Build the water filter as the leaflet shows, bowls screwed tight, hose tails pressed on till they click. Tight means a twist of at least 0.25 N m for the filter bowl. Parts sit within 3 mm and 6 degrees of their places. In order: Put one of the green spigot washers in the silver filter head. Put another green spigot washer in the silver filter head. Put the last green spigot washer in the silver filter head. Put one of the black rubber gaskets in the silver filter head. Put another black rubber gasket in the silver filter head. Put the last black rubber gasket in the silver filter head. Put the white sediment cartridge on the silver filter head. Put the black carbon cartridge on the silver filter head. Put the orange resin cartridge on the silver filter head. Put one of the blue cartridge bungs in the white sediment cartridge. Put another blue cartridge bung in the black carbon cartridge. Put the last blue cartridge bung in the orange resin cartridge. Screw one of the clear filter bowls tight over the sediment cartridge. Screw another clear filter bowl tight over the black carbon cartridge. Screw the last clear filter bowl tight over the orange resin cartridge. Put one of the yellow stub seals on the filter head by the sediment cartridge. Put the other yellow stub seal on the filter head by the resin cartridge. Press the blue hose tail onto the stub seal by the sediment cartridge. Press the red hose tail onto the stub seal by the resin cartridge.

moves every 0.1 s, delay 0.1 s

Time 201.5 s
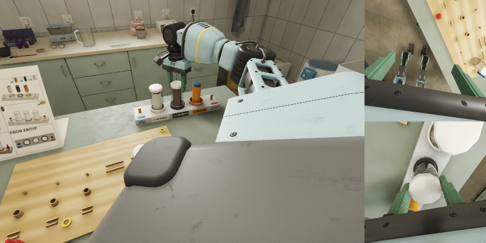C540 R493600424500600499421500562055e546552370 L424554266500600500533500594110e414531198 E430540

R498501500500519499500
R498501500500519499500
R498501500500519499500
R498501500500519499500
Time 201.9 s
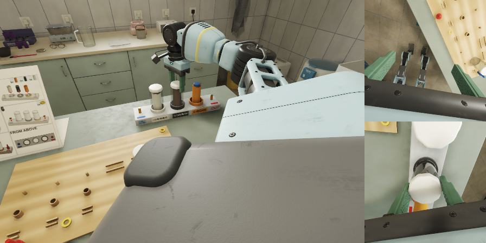C540 R493600424499600499441500581055e546552370 L424554266500600500533500594110e414531198 E430540

R498501500500519499500
R498501500500519499500
R498501500500519499500
R498501500500518499500
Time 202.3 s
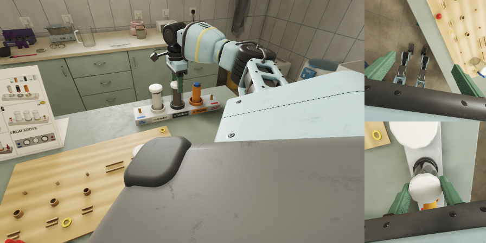C540 R493600424500600500466500594055e546552370 L424554266500600500533500594110e414531198 E430540

R498501500500518499500
R498501500500519500500
R498501500500519500500
R498501500500519500500
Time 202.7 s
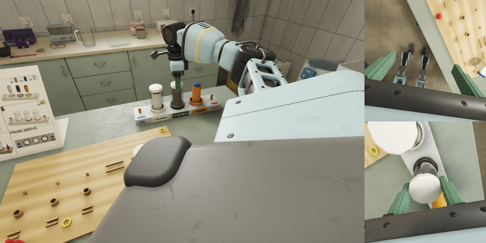C540 R493600424500600499493501600055e546552370 L424554266500600500533500594110e414531198 E430540

R498501500500519500500
R498500500500519500500
R498500500500519500500
R498500500500519500500
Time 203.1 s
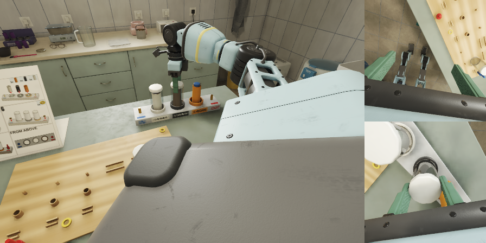C540 R493600424499600499521501598055e546552370 L424554266500600500533500594110e414531198 E430540

R498500500500518500500
R498500500501518499500
R498500500501519499500
R498500500501519500500
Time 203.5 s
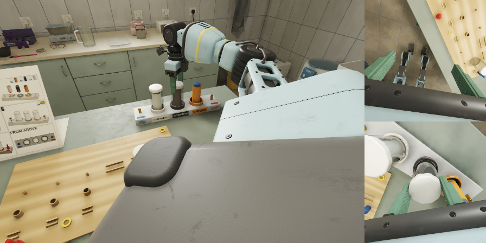C540 R493600424500600499547501588055e546553370 L424554266500600500533500594110e414531197 E430540

R498500500501519500500
R498500500501521500500
R500500500500495500500
hold
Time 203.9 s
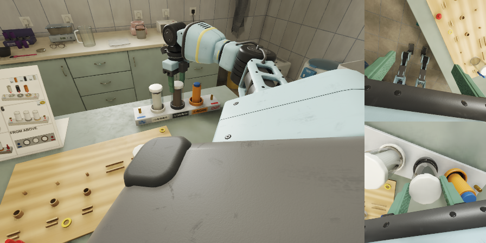C540 R493600424499600500564501577055e547553370 L424554266500600500533500594110e415531197 E430540

hold
R500500499
hold
R500500499499498500515
R500500499499498500511
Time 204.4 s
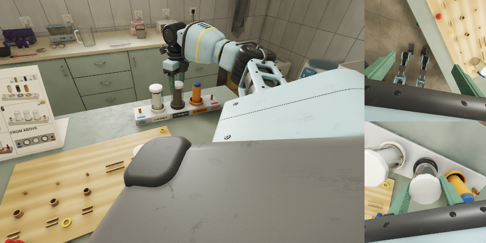C540 R493600424499600500557501582055e547553370 L424554266500600500533500594110e415531197 E430540

hold
hold
hold
hold
R500490500e499506501 Le499505502
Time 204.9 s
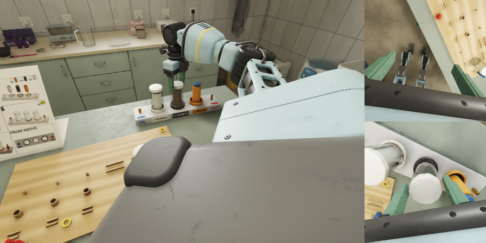C540 R493600424499600499556501583066e546553370 L424554266500600500533500594110e415531197 E430540

R500479498
R497472488500499500500
R493468477501498501500
R490480463500496500500
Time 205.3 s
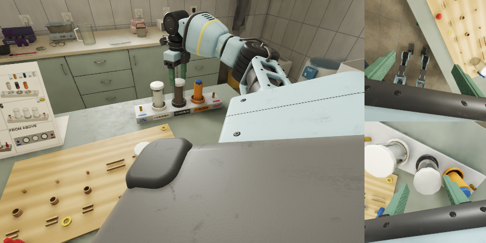C540 R493587420499600499555501584066e550550369 L426551266500600500533500594110e416529198 E430540

R487489454500493500508
R486495450500492500500
R486498449500492500500
R486501449499492500500
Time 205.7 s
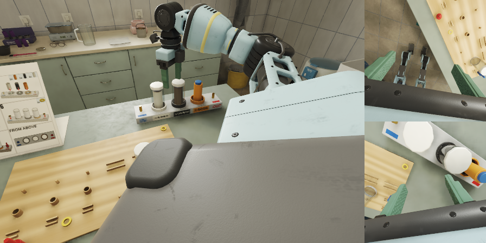C540 R488583399499600501546500589074e557546367 L426552266500600500533500594110e416530198 E430540

R486502448499491500500
R486503448499491500500
R486504449499492500500
R485505449499492500500
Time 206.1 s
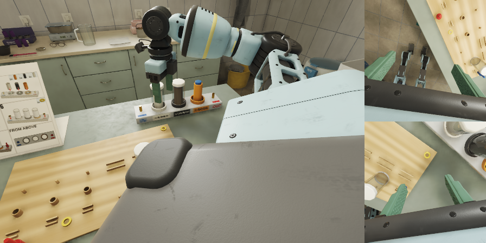C540 R483583377500600501534500594074e557546367 L426552266500600500533500594110e416530198 E430540

R485506449499491500500
R485507448499491500500
R486508449499492500500
R487509452500493500500
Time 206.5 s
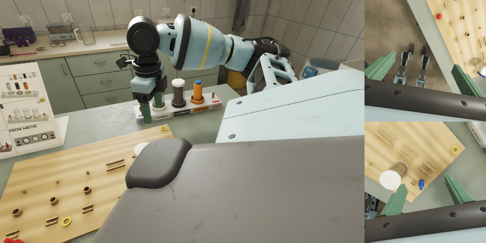C540 R477586354500600500521500598074e549551369 L426552266500600500533500594110e416530198 E430540

R488510457500494500500e473512504
R492512470
R496512484499499500500
R499508494
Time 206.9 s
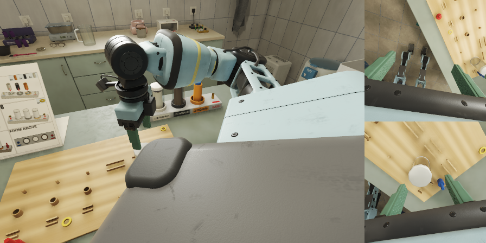C540 R473592338500600501514499599074e540555370 L425552266500600500533500594110e416530198 E430540

R499502499
hold
hold
R501509499
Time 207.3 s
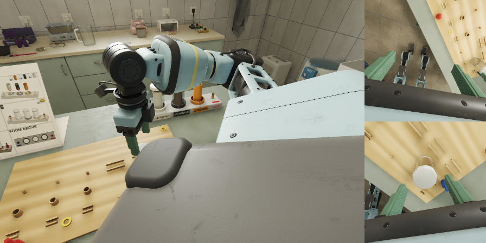C540 R472593337500600500514500599074e539556370 L425552266500600500533500594110e415530198 E430540

R502518499500499500500
R502524499
R501526499
R500521500
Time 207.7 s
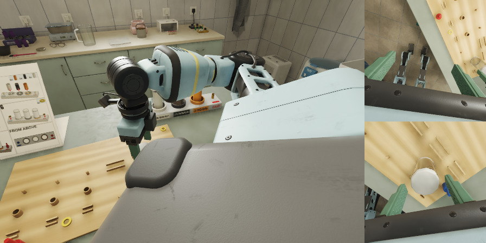C540 R473602336500600500513500599074e542557370 L425552266500600500533500594110e415530198 E430540

R500514500
R500507500
hold
hold
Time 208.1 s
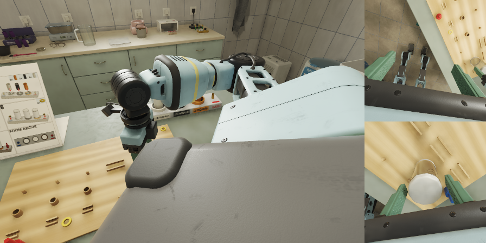C540 R473606336500600500513500599074e542558370 L425552266500600500533500594110e415530198 E430540

R500500500500500500472
hold
hold
hold
hold
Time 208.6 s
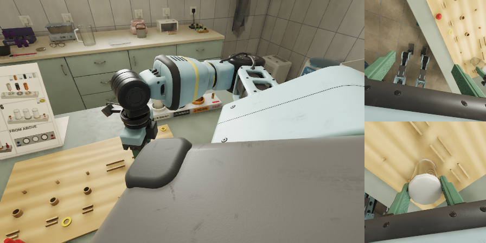C540 R473606337500600500513500599055e542558370 L425552266500600500533500594110e415530198 E430540

hold
R500490501
R498479503
R493470511500499500500
R487464520500498500500
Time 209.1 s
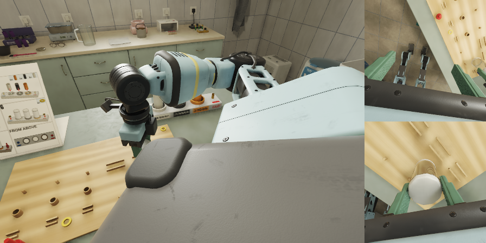C540 R472600338500600500513500599055e541557370 L425552266500600500533500594110e415530198 E430540

R482465529500496500500
R479470535500492500500
R478475539500489500500
R477478540500486500500e480496501
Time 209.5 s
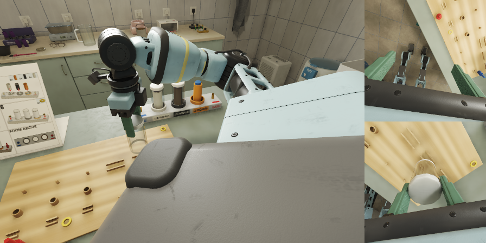C540 R464586351500600499504501600055e533557371 L425552266500600500533500594110e415530198 E430540

R477480542500484500500e481488501
R478481543501483501500e481485500
R480483543501483501500e482483499
R483486543501483500500e483484498
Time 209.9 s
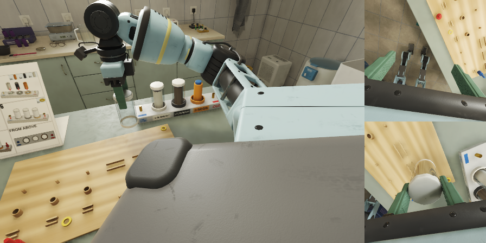C540 R454576370500600499480501598055e524551370 L425552266500600500533500594110e416530198 E430540

R486488542501482500500e481483498
R489489540501482500500e482485497
R493490538501482501500
R497491536501482501500
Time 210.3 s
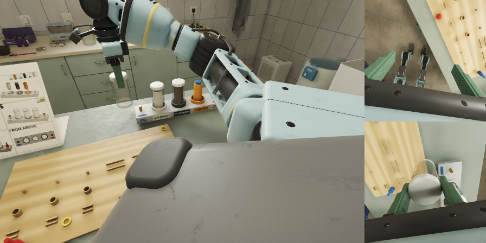C540 R448571387500600499454501589055e516544369 L425552266500600500533500594110e416530198 E430540

R502493534501482500500
R505494532501482500500
R510494530501483500500
R514494528501483500500
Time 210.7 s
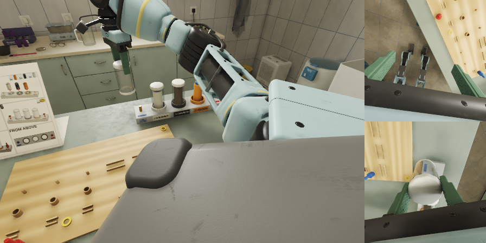C540 R449567402500600499432501573055e511541367 L425552266500600500533500594110e416530198 E430540

R519494526501482500500
R523495523500482500500
R528495521500482500500
R532494519500482500500
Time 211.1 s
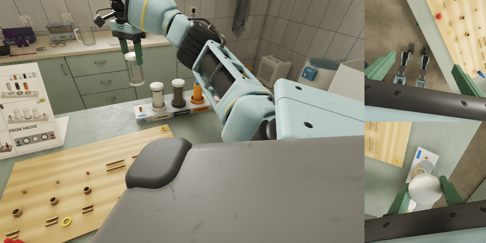C540 R458565413500600499415501552055e513539368 L425552266500600500533500594110e416530198 E430540

R536494517500483500500
R539494515500483501500
R542494514500482501500
R546495513500482500500
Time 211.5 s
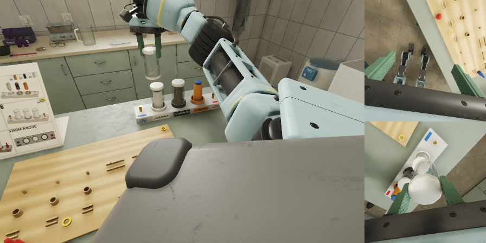C540 R474562421499600500404500527055e524539370 L425552266500600500533500594110e416530198 E430540

R549496511500483500500
R549497509500484500500
R545499507500486500500
R541501506500488500500
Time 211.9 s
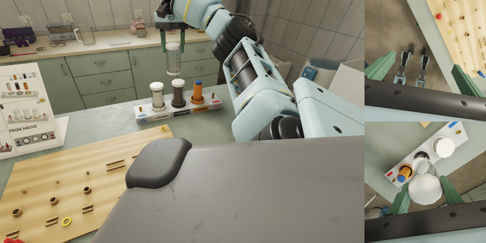C540 R495561426500600500400500502055e539538370 L425552266500600500533500594110e415530198 E430540

R537504505500491499500
R534508505500494499500
R531511505500496500500
R523514503
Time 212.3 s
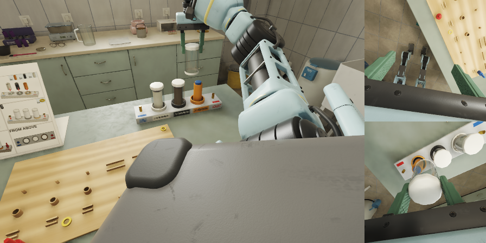C540 R511564428500600500401500489055e550542369 L425552266500600500533500594110e416530198 E430540

R512515501
R505511500
hold
R500500500
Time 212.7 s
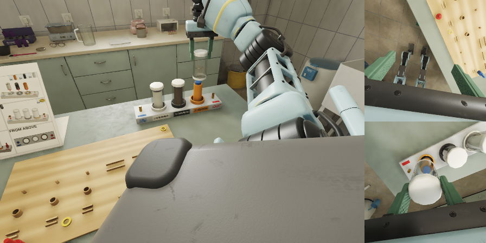C540 R516569429500600500401500488055e553545368 L425552266500600500533500594110e416530198 E430540

hold
R500500500
R499505503500499500500
R498513508
R498522508
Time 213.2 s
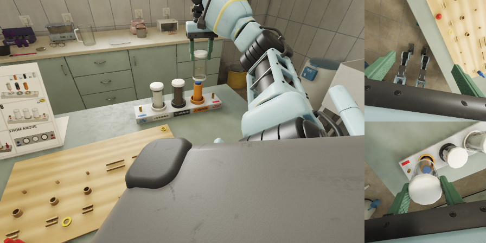C540 R516571430500600500401500487055e552545369 L425552266500600500533500594110e416530198 E430540

R498530505
R500534502
R501535500
R501530500
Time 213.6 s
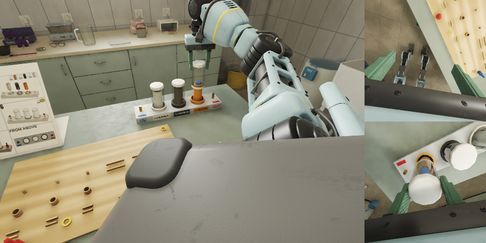C540 R515585432500600500401500487055e555549368 L425552266500600500533500594110e416530198 E430540

R500523500
R500513500
R500505500
hold
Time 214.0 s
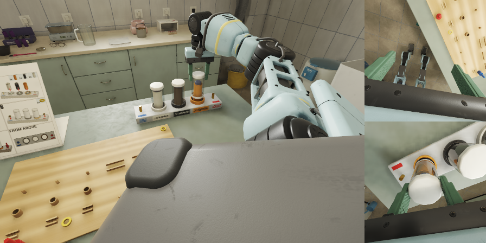C540 R516594432500600500401500487055e556550367 L425552266500600500533500594110e416530198 E430540

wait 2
R500501499
R500503498
R500504499
R500504500
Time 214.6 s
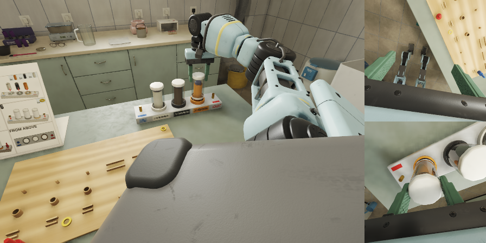C540 R515595431500600500401500487055e557550367 L425552266500600500533500594110e416530198 E430540

R500504500
R500503500
hold
hold
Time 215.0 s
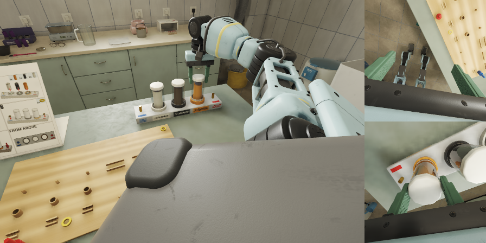C540 R515596431500600500401500487055e557551367 L425552266500600500533500594110e415530198 E430540

hold
R499501500500506500500
R499502500500516499500
R499502500501532499500
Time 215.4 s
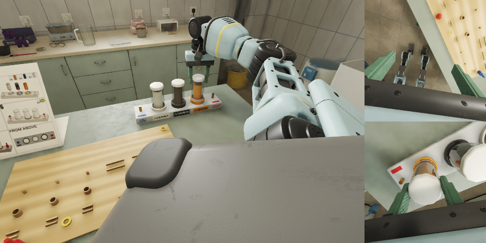C540 R515596431500600500400500498055e557551367 L425552266500600500533500594110e415530198 E430540

R499502500501545499500
R499502500501552499500
R499502500501553499500
R499502500501553499500
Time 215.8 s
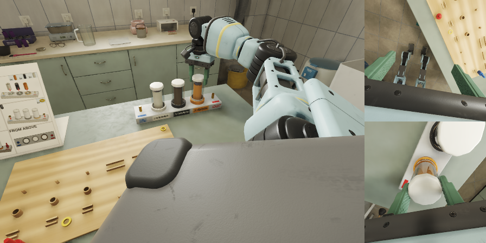C540 R516596431499600500425500566055e557551367 L425552266500600500533500594110e415530198 E430540

R498501500500553499500
R498501500500553499500
R498501500500553499500
R498501501501553499500
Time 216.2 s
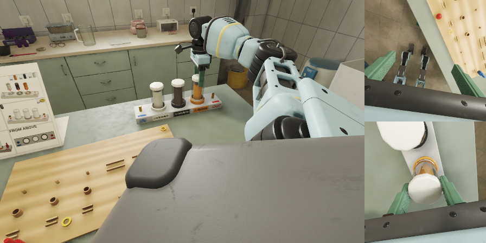C540 R516596431499600500496500600055e557550367 L425552266500600500533500594110e415530198 E430540

R498501501501553499500
R498501501501554499500
R498501501501554499500
R498501501501553499500
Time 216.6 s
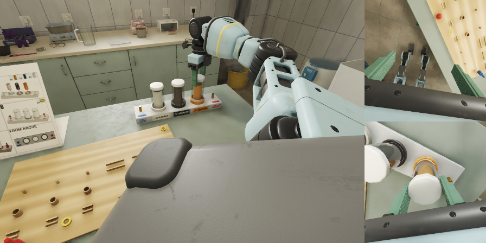C540 R516597431499600499570501572055e557550367 L425552266500600500533500594110e415530198 E430540

R498501501501553499500
R499501501501553498500
R499501501501550498500
R499500501501538498500
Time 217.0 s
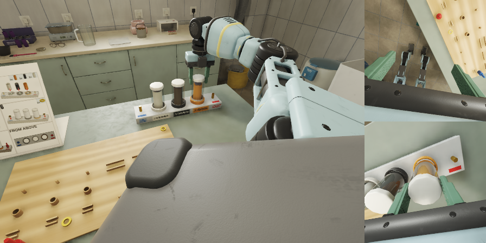C540 R516597431498600500600502501055e558550367 L425552266500600500533500594110e415530198 E430540

R499500501501525498500e497502501
R499500501501519498500
R499500501500518498500
R499500501500518498500
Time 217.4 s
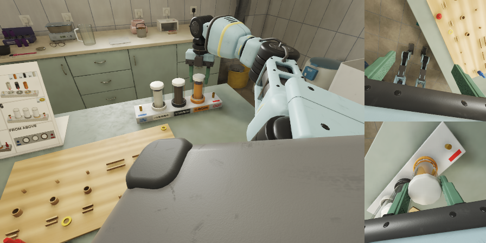C540 R516596431498600500595502469055e558550367 L426551266500600500533500594110e416529198 E430540

R499500501500518498500
R499500501500518498500
R499500501500518498500
R499500501500518498500
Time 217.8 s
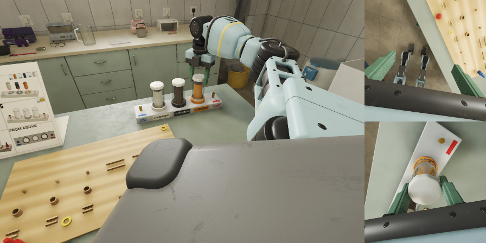C540 R516596431498600500583502444055e558550367 L426551266500600500533500594110e416529198 E430540

R499500501500518498500
R499500501500518498500
R499500501500520498500
R500500501500532498500
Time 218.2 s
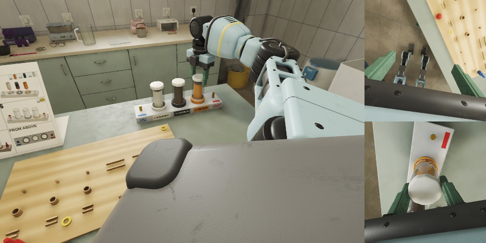C540 R516596431498600501564502423055e558550367 L426551266500600500533500594110e416529198 E430540

R500500501500546498500
R499500501500552498500
R499500501500553498500
R499500501500553499500
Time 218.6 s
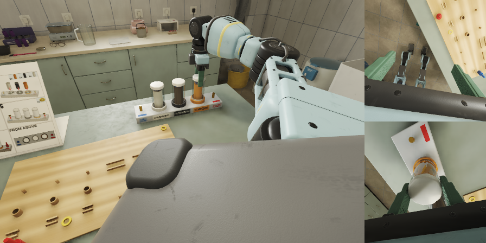C540 R516596431500600501495501400055e558549367 L426551266500600500533500594110e416529198 E430540

R499500501500550499500
R499499500500531499500
R499499500500511499500
hold
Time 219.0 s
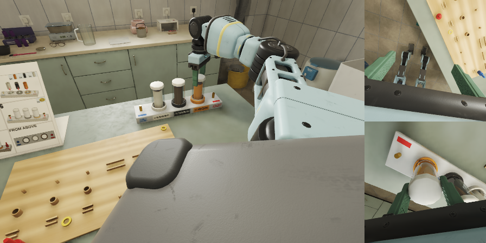C540 R516596431500600500450500413055e558549367 L426551266500600500533500594110e416529198 E430540

hold
R499500500500492500514
R499500500500482500509
R499500501499467500500
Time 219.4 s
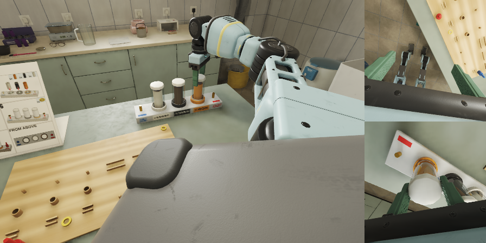C540 R516596431500600501462500408066e558549367 L426551266500600500533500594110e416529198 E430540

R500500501499453500500
R501500500500447500500
R501500499500446500500
R500500500499445500500
